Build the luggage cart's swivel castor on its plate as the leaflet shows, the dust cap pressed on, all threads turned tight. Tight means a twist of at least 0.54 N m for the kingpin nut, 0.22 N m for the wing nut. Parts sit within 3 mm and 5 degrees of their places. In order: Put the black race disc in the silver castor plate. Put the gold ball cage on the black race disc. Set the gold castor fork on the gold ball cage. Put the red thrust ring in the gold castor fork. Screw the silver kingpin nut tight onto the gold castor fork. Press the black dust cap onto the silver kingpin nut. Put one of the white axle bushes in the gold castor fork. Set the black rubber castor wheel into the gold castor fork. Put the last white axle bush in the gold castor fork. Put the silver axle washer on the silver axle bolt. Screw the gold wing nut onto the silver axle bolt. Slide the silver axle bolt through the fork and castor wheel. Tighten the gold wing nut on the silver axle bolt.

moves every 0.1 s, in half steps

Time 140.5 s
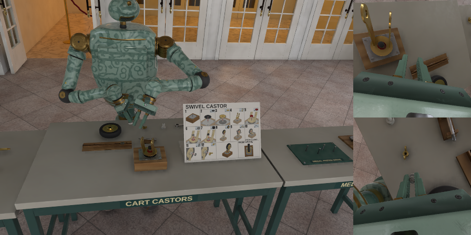C530 R444706595548587496490501401012e348679607 L458681536462582457408473530026e540639596

R487448453502538479500 L480502531523456553500
R482452437505550469500e459502532 L483498532525458553500
R482450427507554461500e456504541 L486494532527458552500
R486448424508550455500e458500542 L490490531531460551500
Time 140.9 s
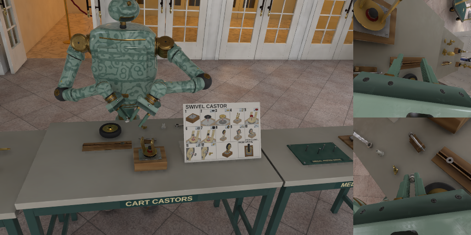C530 R440695580564574480457513411012e340678611 L454680543445572457423436491044e545644605

R487442423510544449500e459496539 L495486531534462552500
R485438427511536443500e459494536 L498482531537464552500
R481434435513528439500 L499480533540466550500
R478432442516520440500 L497480534543468548500
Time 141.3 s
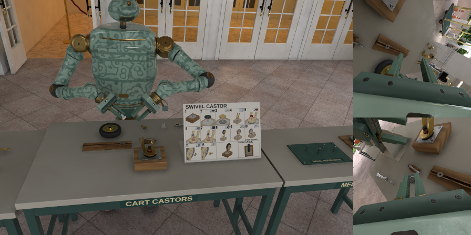C530 R436681566584545470450544425012e331677618 L454676549431560460460422453044e550645614

R479442453515512448500 L493484535545470547500
R483458465510508461500 L489488532548472547500
R489476481505504479500 L484492536550476546500
L480494538553478544500
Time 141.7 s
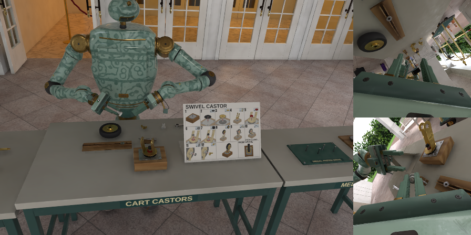C530 R433673560591527468459559431012e324673618 L451674557420548464498439421044e552646621

L479498537554480542500
L475500535554482538500
L472504522538488527500
L471506511523494515500
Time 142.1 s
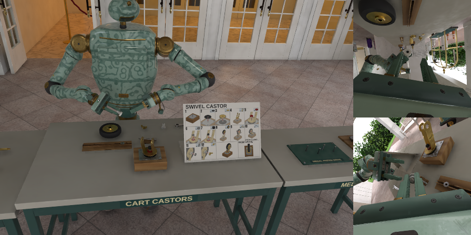C530 R433673560591527468459559431012e324673618 L446674563413539469520471406044e552648624

L482504503510498507500
L493502500
hold
hold
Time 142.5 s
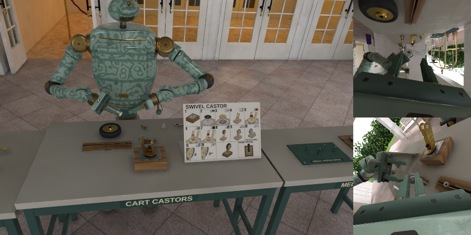C530 R433673560591527468459559431012e324673618 L444675563412538470521474406044e550650623

L488508501500502500494
L476516500498502501500
L468520500
L466522500500502503500
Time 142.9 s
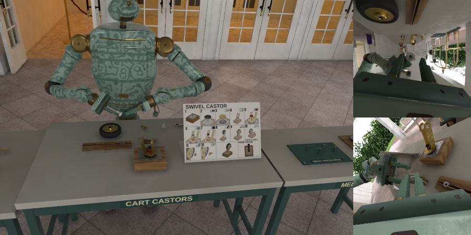C530 R433673560591527468459559431012e324673618 L440677563412537471520473406038e547654621

L468518496
L474512494
L483506497
L492504499499500498462
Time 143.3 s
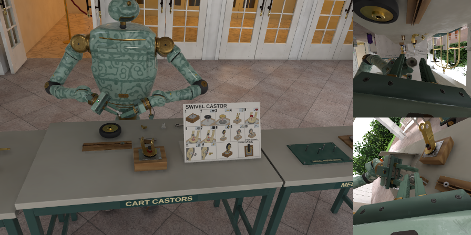C530 R433673560591527468459559431012e324673618 L434681562411536471520473406038e542659619

hold
hold
hold
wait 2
R500498500500500500518
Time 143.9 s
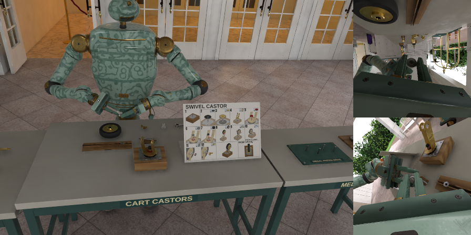C530 R433673560591527469459559431012e324673618 L434681562411536471520473406025e542659619

hold
L501498502500500500500
R500500500 L500498500
R486496505 L510506500
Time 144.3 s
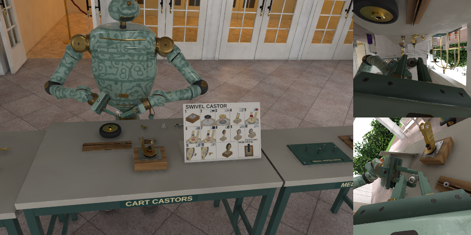C530 R433673560591527469459559431030e324673618 L434681562411536471520473406025e542659619

R462488515e463480521 L530522501
R446486521502498503500 L543524499494502492500
R445492519510496510500 L548512498482506478500
R461506510520488525500 L551498493471512466500
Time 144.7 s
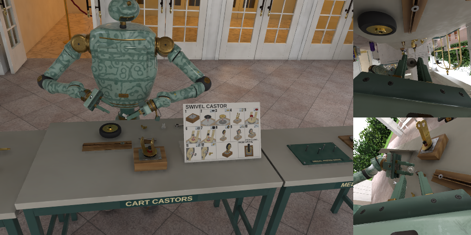C530 R422672564590534472457560433030e314665621 L443685562415543470513463408025e547655621

R483522500530478542500 L555490491463516455500
R494530499534474555500 L557488487461520449500
R493528507533472560500 L557486487463524448500
R481520521526474565500 L551488486463526448500
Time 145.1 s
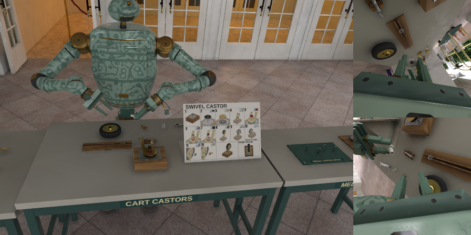C530 R420678565570571501445555437030e317655600 L456682559430564468480439424025e552645620

R467508540518478568500 L546490482463528448500
R467514550510486569500 L542496476465528447500
R476530549501496570500 L536500467466528445500
R490548541493506566526 L529508458471530445500
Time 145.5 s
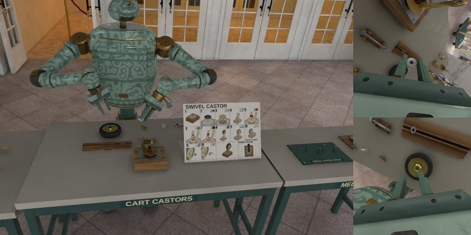C530 R415682574532594509430530435030e326643581 L463682554449577462444437446025e552640614

R504564534487514558500 L525514448472530444500
R509566523488514542500 L528516446474530442500
R506558513495508523500 L540514445477530443500
R503540508499504508500 L560508450481526442500
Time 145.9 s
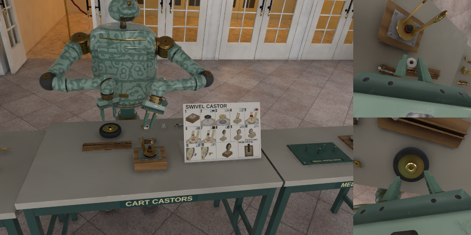C530 R416697579500600500419500441056e343643573 L472686540478586454409465477025e546640604

R501518504 L586500456486522442500
L592494464490518448500
R501498502 L579494476497512461500
L550494487498506477500
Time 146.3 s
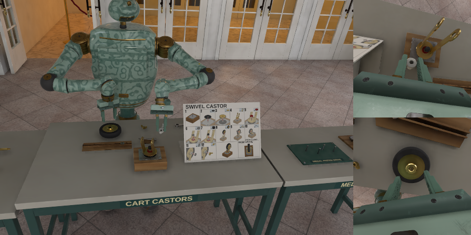C530 R416699579500600500419500441056e343644573 L489685534501587450401496490025e547635603

L519496496500502490500
L503498500
hold
hold
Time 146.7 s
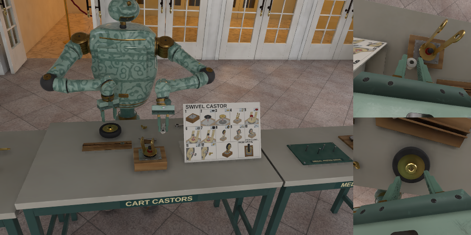C530 R416699579500600500419500441056e343644573 L491685533505587451400500491025e548634603

R501518502500500500496
R502538503
R502546503498500501500e502536520
R501546504e502536520
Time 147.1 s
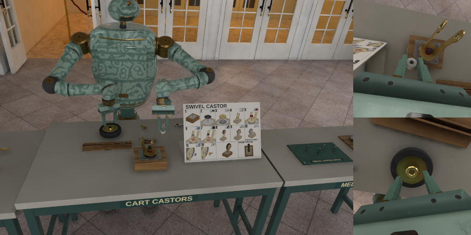C530 R417707579500600500419500441052e344649576 L491685533505587451400500491025e548634603

R500542503e501530519
R500536500
R500522500
R500508503500500500460
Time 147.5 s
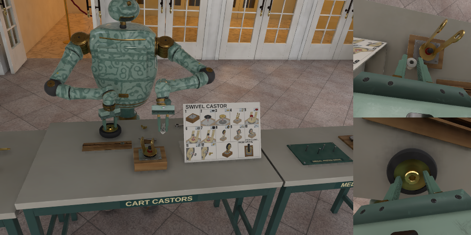C530 R417713579500600500419500441052e344654579 L491685533505587451400500491025e548634603

R500500503500500500460
R500500500500500500460
hold
hold
hold
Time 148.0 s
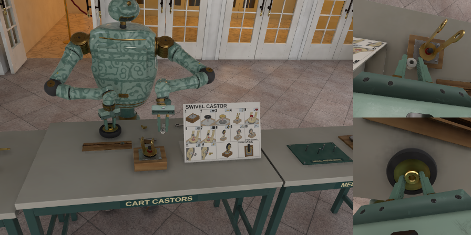C530 R417713580500600500419500441035e344654579 L491685533505587451400500491025e548634603

R500472500 L507500490507494517500
R503444498499502498500 L514500478515486536500
R513434481500512490500 L520500469523478547500
R523436464505524479500 L519498465528474554500
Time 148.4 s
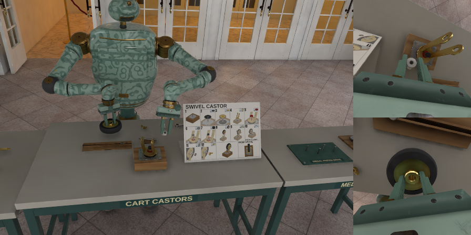C530 R418703577505600501416505447035e343649576 L494685528486592463406476477025e549633604

R536438443512540469500 L518492463531468554500
R546440426520552462500 L518490463531464551500
R552442421527556462500 L518492463533460547500
R552442421533558464500 L517494461536456543500
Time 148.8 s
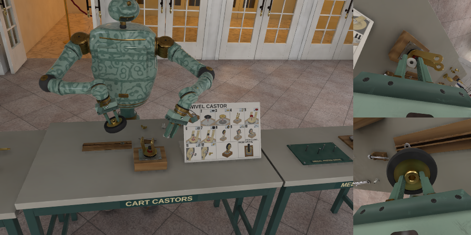C530 R427692564530595510408532479035e340647576 L498684520462589476427455448025e547633601

R552440424539558468500e518504495 L513496452535452536500
R553438426541558468500e527502490 L508498443535450532500
R559436427544556472500 L506502439534450527500
R560432426545556473500 L500504444529454521500
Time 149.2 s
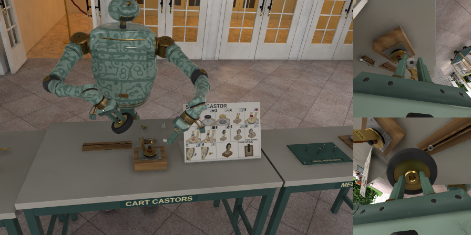C530 R441678546560577521422550537035e346646574 L500684506446582483469461413025e536633590

R561430427546556472500 L484504467518470512500
R561430427548556474500 L471502491508486504500
R561436430548554474500 L478498501
R558442432548554471500
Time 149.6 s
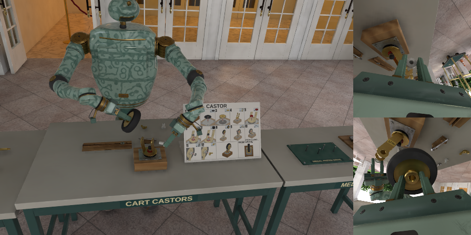C530 R452666532578559519450542576035e356645570 L496684503445581482480466408025e531633585

R553450433547552467500 L500500503
R550458435546550465500
R547468438546550460500
R543476440543550457500
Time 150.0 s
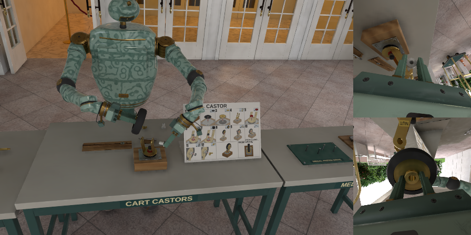C530 R465657515596528499497513599035e364648571 L496684503445581482479466408025e531633586

R541484444543544453500
R537494449540538452500
R527522469528526463500
R519546492515514477500
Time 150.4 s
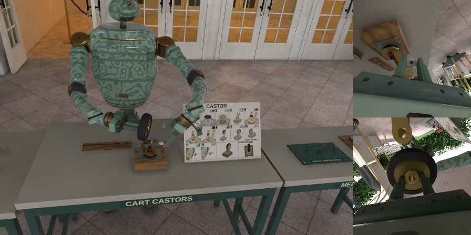C530 R471658506598504481520487597035e375656577 L496684503445581482479466408025e531633586

R510562507
R505560514
R503536510
R502510506500500497500
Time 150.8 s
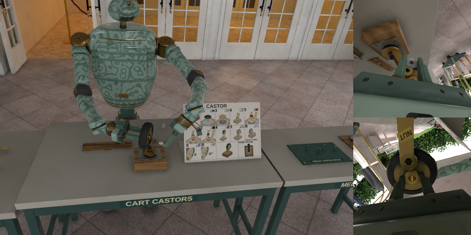C530 R472671507598501478521483596035e381660581 L496684503445581482479466408025e531633586

R501496504
hold
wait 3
L500496503
R500494503
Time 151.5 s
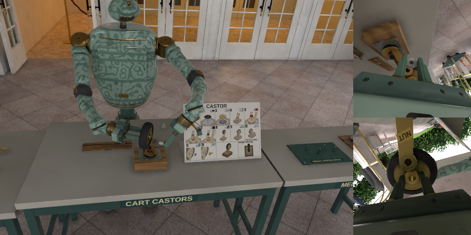C530 R473671507598501478521482596035e381660581 L496684503445581482479466408025e531633586

hold
hold
hold
R502504503497502492500
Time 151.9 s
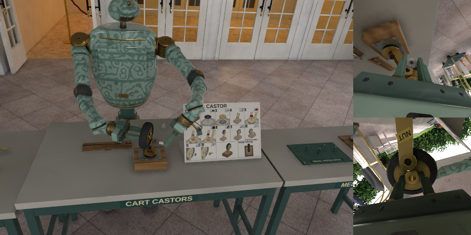C530 R473670507598500478522483596035e381660581 L496684503445581482479466408025e531633586

R503514505496502491500
R504524509498502494500 L500498503
R503526508
R501526509
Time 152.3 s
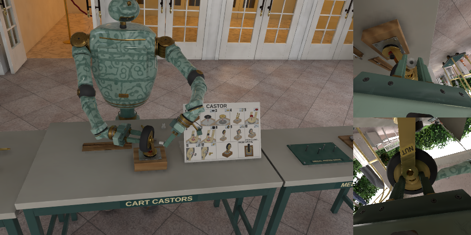C530 R473677508597496477522483596035e385661583 L496684504445581482479466408025e531633586

R500524507
R501514504
R501500504
R500496503
